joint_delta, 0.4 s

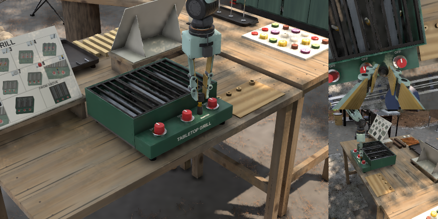R joints -11 33 112 0 35 -149, 712 128 178, 0 0 -100, -34 -94 0, 29. Torso joints 148. Base. Camera -402 1243 1043, 66 -55 -51, -65 -76 -2

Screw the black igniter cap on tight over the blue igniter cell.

R500516507500477501471 B500500500
